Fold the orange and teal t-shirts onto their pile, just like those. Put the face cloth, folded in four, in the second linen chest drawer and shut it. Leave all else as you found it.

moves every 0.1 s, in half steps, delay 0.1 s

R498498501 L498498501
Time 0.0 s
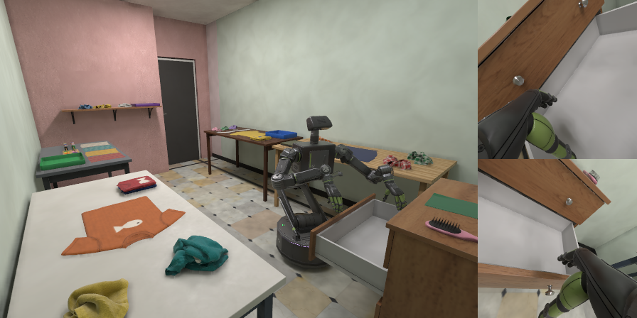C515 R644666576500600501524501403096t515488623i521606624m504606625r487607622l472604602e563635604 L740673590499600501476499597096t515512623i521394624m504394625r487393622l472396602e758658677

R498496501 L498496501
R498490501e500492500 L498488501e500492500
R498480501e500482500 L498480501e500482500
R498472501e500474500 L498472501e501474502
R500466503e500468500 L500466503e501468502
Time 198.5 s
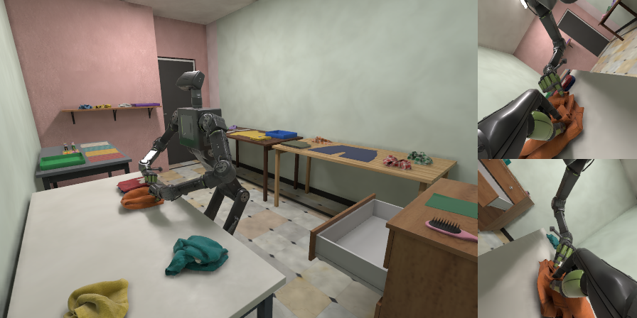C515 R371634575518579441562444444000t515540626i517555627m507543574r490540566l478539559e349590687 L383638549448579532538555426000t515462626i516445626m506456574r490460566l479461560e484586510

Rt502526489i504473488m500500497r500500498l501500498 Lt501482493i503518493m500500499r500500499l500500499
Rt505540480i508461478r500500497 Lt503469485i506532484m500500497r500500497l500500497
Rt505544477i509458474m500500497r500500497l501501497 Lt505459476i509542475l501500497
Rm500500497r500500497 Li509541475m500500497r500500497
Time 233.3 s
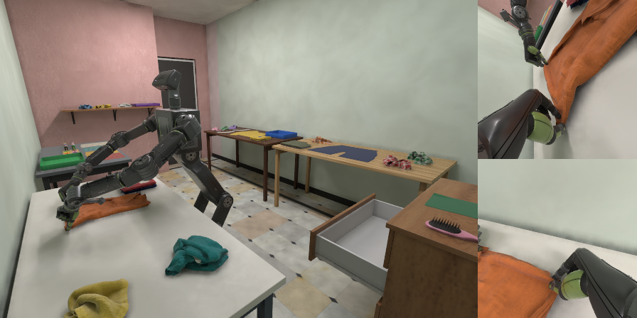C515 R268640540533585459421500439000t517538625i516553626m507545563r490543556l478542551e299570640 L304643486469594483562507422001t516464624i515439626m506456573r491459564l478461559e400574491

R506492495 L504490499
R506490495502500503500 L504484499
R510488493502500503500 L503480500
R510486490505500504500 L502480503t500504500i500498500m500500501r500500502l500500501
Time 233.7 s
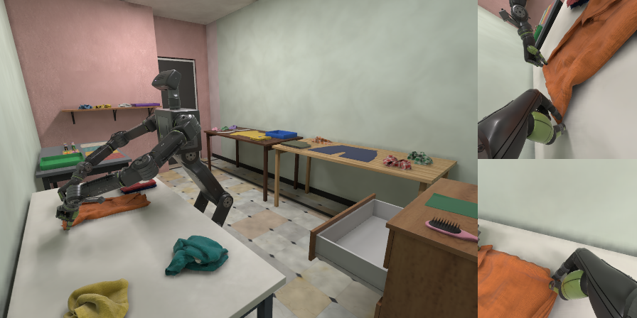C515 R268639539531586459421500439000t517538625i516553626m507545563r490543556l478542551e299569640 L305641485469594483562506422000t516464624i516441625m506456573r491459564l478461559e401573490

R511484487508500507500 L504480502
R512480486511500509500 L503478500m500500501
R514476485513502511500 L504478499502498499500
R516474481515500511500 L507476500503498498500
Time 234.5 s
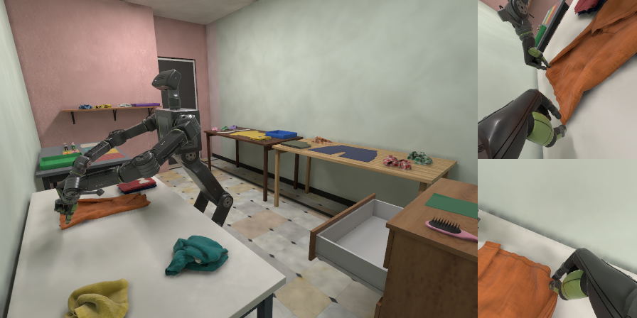C515 R272632533519595475421500439000t517538625i516553626m507545563r490543556l478542551e297566633 L306632485472595485564507424004t516467624i516440625m506456574r491459566l478461559e404568486

R521492475519500516500 L533468491506496498500e527482480
R521494475522500516500 L537472490506496498500
R521494475522500516500 L542470489505496496500
R521496477519500516500e509490444 L545470490505496496500
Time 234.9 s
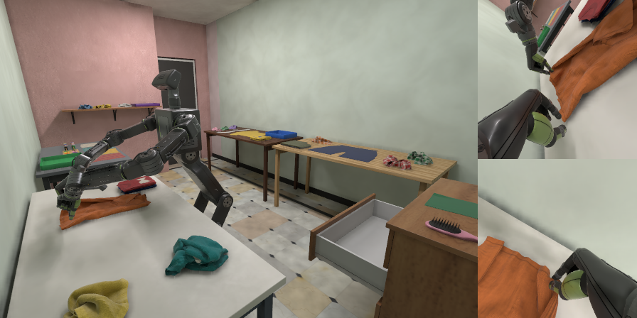C515 R276631527508599489421500439000t517538625i516553626m507545563r490543556l478542551e298564623 L313626483474596488567508426004t516467624i516440625m506456574r491459566l478461559e411564481

R520498480518500514500e511490447 L546470489505496496500
R517502483517500513500 L548470487505496496500
R515506484515500511500 L548468487505496496500
R514512485515500511500 L549472489505496496500
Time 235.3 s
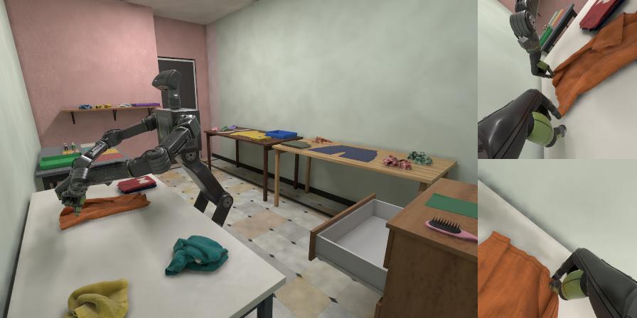C515 R279631523498600503421500439000t517538625i516553626m507545563r490543556l478542551e300562612 L323620480477597490569509428004t516467624i516440625m506456574r491459566l478461559e421561477

R514512485514500512500 L547472490505498496500
R513514488513500511500 L545476490503498498500
R512516489511500509500 L545476490503498498500
R509514491510500507500 L541478492503498498500
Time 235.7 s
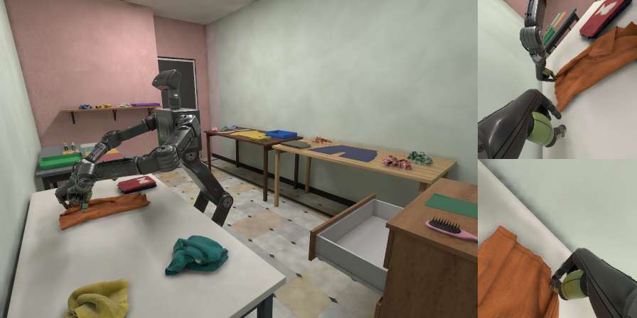C515 R282634520489598514421500439000t516538625i516553626m507545563r490543556l478542551e305563603 L333615477479598493571510430004t516467624i516440625m506456574r491459566l478461559e431558474

R508512494510500507500 L537478493503498498500
R506506498506500505500 L522486496
hold
hold
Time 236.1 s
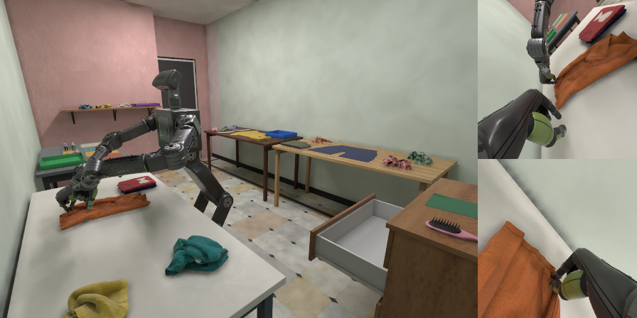C515 R283637518484597521421500439000t516538625i516553626m507545563r490543556l478542551e308564597 L340611475480598495572511431004t516467624i516440625m506456574r491459566l478461559e438556474

R500498503
L502496503
L502496503500498500500
hold
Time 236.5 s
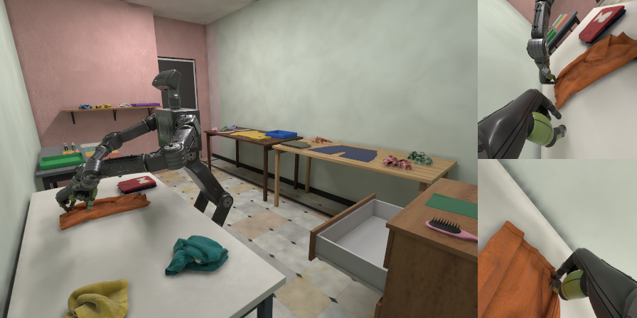C515 R283637518484597521421500439000t516538625i516553626m507545563r490543556l478542551e309564597 L340611475481598495572511431004t516467624i516440625m506456574r491459566l478461559e438556474

hold
hold
L508502524504506502500t499508500i499491500
R501496504 L517506547506512505500e516504501
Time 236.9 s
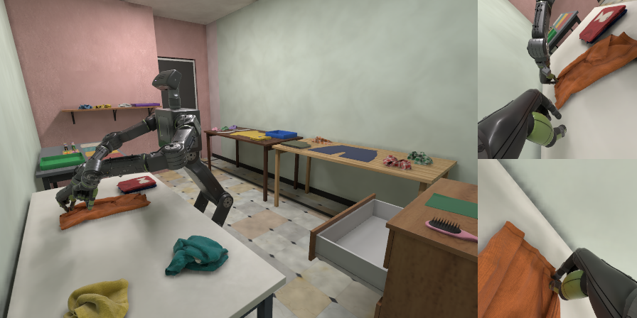C515 R283637518484597521421500439000t516538625i516553626m507545563r490543556l478542551e309565597 L340611475481598495573511432004t516467624i516440625m506456574r491459566l478461559e438556474

L524508559509514506500
L523508565510516507500
L522512571513518508500
L520514575514520509500
